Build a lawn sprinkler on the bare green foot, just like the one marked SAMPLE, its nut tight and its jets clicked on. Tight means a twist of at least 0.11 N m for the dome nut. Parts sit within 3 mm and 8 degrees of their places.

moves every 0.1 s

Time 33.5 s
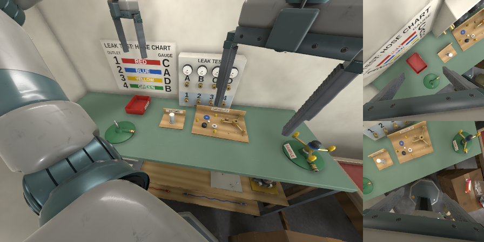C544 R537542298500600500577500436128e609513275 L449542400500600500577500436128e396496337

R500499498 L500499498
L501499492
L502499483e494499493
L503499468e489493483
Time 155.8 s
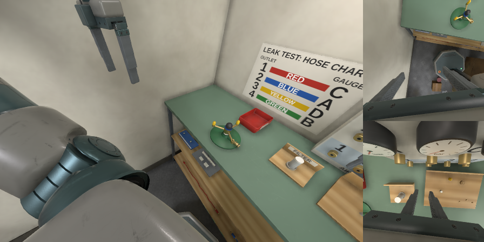C544 R638592288499600501540501408036e657543204 L454542346500600500577500436128e378492310

R554509446499490499500e502506443
R550516449500491499500
R544526455500492499500
R534532466500494500500
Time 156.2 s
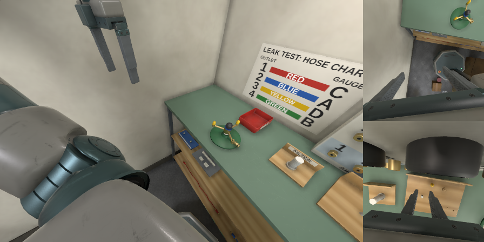C544 R655596272500600500550501413036e658546187 L454542346500600500577500436128e379492310

R521533478499496500500
R511526489
R504516495
hold
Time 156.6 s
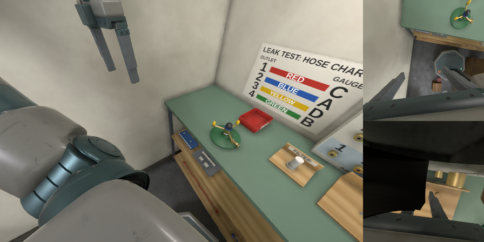C544 R662606265499600500553500415036e657550181 L454542346500600500577500436128e378492310

hold
hold
R499499499
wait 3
R499499500
R498499501
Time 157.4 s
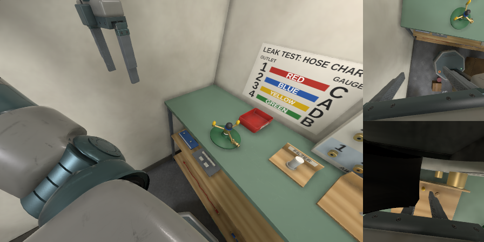C544 R662607265500600500553500415036e657550181 L454542346500600500577500436128e379492310

hold
hold
hold
hold
R500506499501500500495
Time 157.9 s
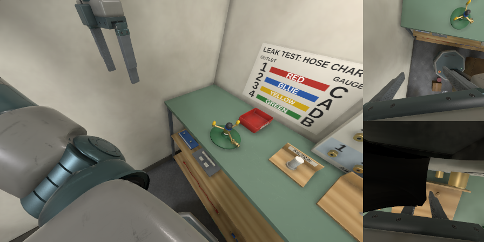C544 R662607265500600500553500415036e657550181 L454542346500600500577500436128e379492310

R500514498
R500521498
R500525498
R500523499
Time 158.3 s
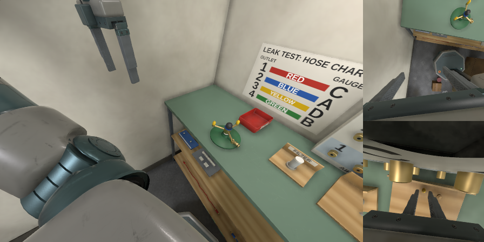C544 R662613265499600500553501415031e657552180 L454542346500600500577500436128e379492310

R500519499
R500512499
hold
hold
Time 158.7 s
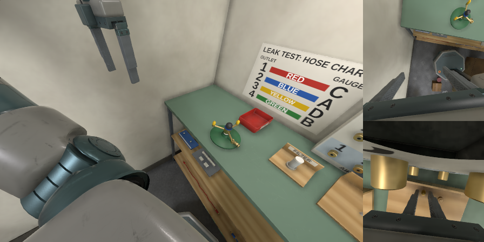C544 R662617265499600500553501415031e657554180 L454542346500600500577500436128e379492310

hold
hold
R499499499500500500469
hold
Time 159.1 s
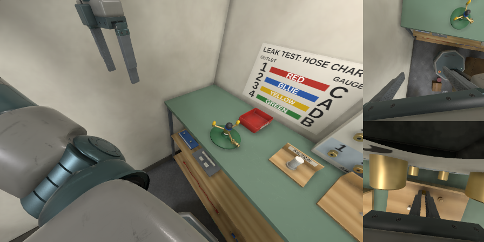C544 R662617265499600500553501415013e657554180 L454542346500600500577500436128e379492310

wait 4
R500498500
R500493500
R500486500
R499476499
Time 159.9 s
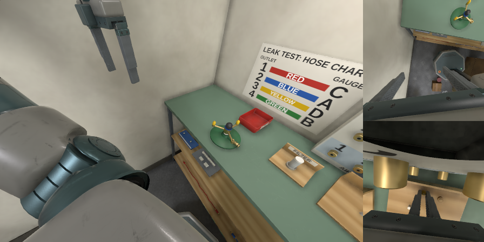C544 R662616265499600500553501415014e657554180 L454542346500600500577500436128e379492310

R499470499
R499470499e500486504
R500474500
R500483500
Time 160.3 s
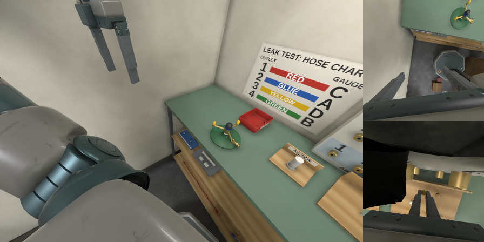C544 R662608265500600500553501415014e657550181 L454542346500600500577500436128e379492310

hold
R499496499
hold
R499499499
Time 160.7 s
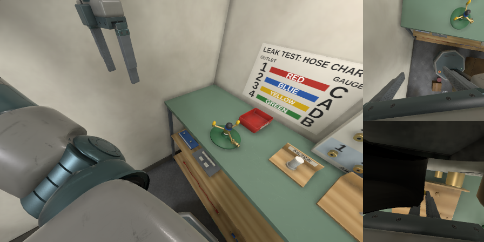C544 R662605265499600500553501415014e657549181 L454542346500600500577500436128e379492310

hold
R499498500
R498491501
R493481503
R481472510
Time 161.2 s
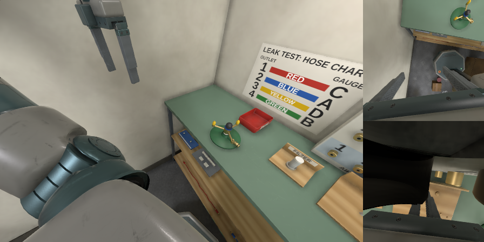C544 R662603265499600500553501415014e657549181 L454542346500600500577500436128e378492310

R467468518
R453472527
R444479533
R437486536e500489548
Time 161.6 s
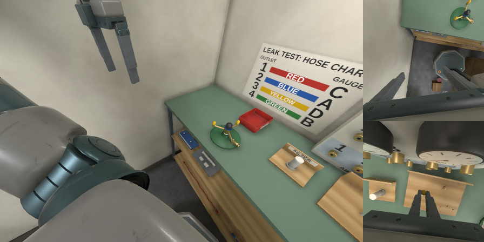C544 R650595272500600500553500415014e658545190 L454542346500600500577500436128e379492310

R435490537e498489552
R434491537e496488554
R434493537
R433493538
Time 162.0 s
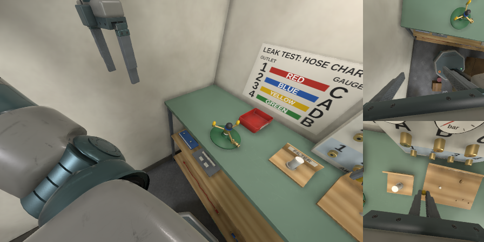C544 R630592284500600500553500415014e657542206 L454542346500600500577500436128e379492310

R433493538
R433493538
R434493537500500500500e480487564
R434493537
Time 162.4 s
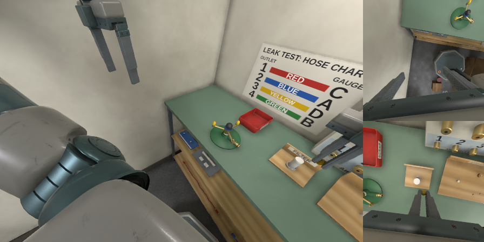C544 R612591295500600500553500415014e653539225 L454542346500600500577500436128e379492310

R434493537
R434493537
R434493538
R434493538
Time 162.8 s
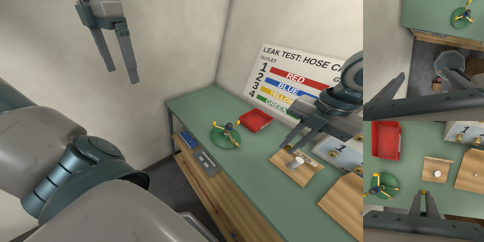C544 R591588307500600499553499415014e643535245 L454542346500600500577500436128e379492310

R434494537
R434495537
R436499536e454493553
R444511532e459501545
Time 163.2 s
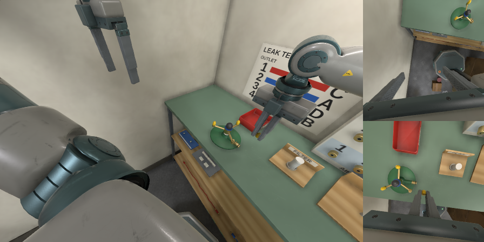C544 R568587320500600499553499415014e630532264 L454542346500600500577500436128e379492310

R454525525e467511536
R470532516e479517524
R483531508
R493521503
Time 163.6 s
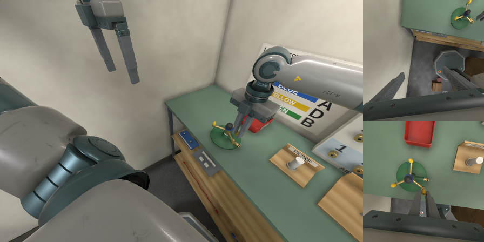C544 R557594327500600499553499415014e622536273 L454542346500600500577500436128e379492310

hold
hold
hold
hold
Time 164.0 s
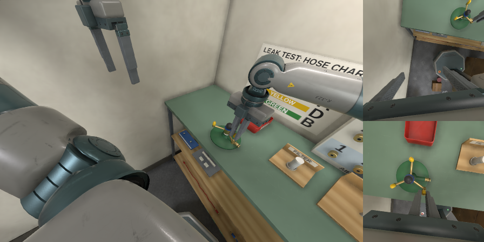C544 R556598327500600500553500415014e621537273 L454542346500600500577500436128e379492310

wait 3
R501499498
hold
hold
R501505497
R502510496
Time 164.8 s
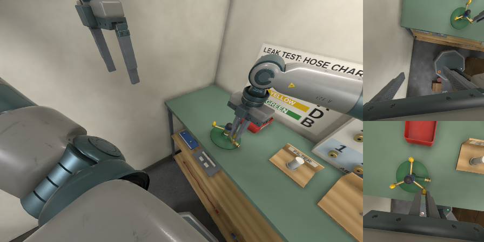C544 R556598327500600500553500415014e622538273 L454542346500600500577500436128e379492310

R502514496
R502514497
R501512498
R500510498
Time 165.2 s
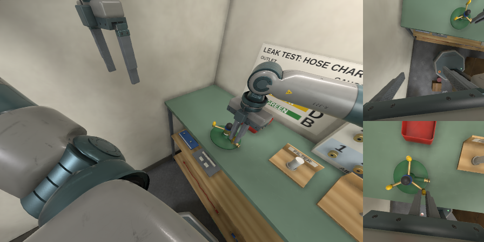C544 R557602327500600500553500415014e622540273 L454542346500600500577500436128e379492310

R500509499
R500509498
R500508498
hold
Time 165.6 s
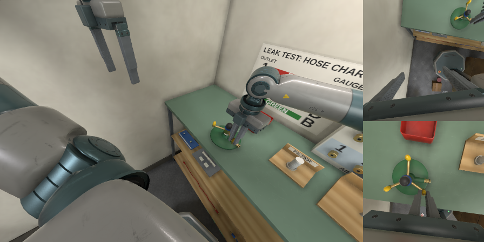C544 R557605327500600500553500415014e623542273 L454542346500600500577500436128e379492310

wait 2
R500500497
R500497497
R500495497
R499494497
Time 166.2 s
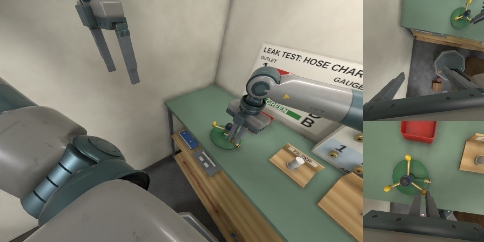C544 R557605327500600500553500415014e623542273 L454542346500600500577500436128e379492310

R499494498
hold
hold
hold
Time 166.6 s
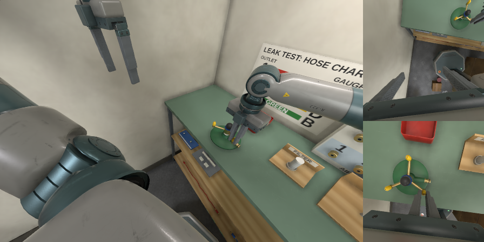C544 R557604327500600500553500415014e622541273 L454542346500600500577500436128e379492309

hold
R500497497500499500540
R500497497500499500540
R500497497500500500540
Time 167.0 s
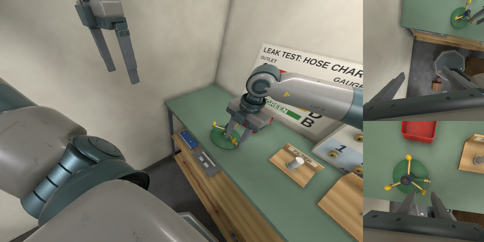C544 R557604326500600500554500416054e622541273 L454542346500600500577500436128e379492310

R500499499501500500520
hold
hold
R500499499500500500500
hold
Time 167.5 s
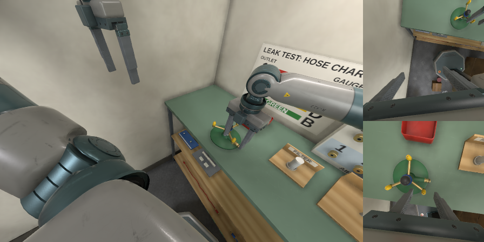C544 R557604327500600500554500416070e622541273 L454542346500600500577500436128e379492310

R500495498
R500489498
R500479499
R500468500
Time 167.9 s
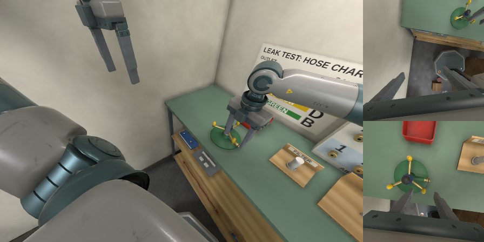C544 R557601327500600500554500416070e622540273 L454542346500600500577500436128e379492310

R498459503
R496453507
R495453510
R493454513
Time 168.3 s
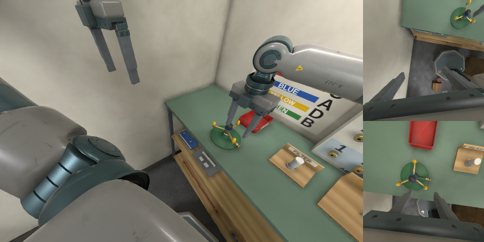C544 R556589329500600500554500416070e620532274 L454542346500600500577500436128e379492310

R493461513
R494468512
R496478508
hold
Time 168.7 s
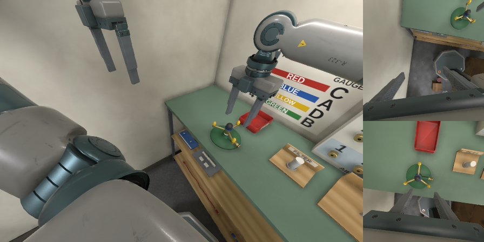C544 R554577333500600500554500416070e615526276 L454542346500600500577500436128e379492310

hold
hold
hold
hold
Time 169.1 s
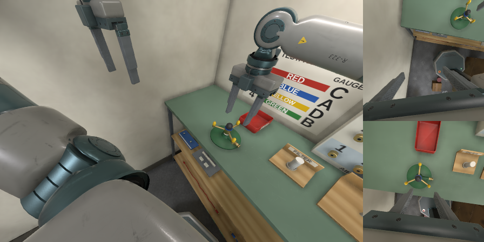C544 R554577333500600500554500416070e614525276 L454542346500600500577500436128e379492310

hold
hold
hold
hold
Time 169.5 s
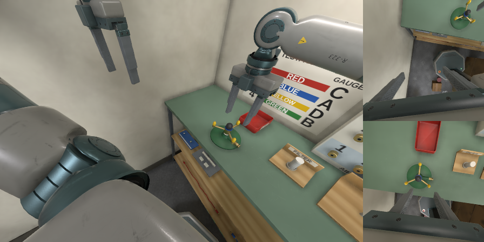C544 R554577333500600500554500416070e614525276 L454542346500600500577500436128e379492310

done
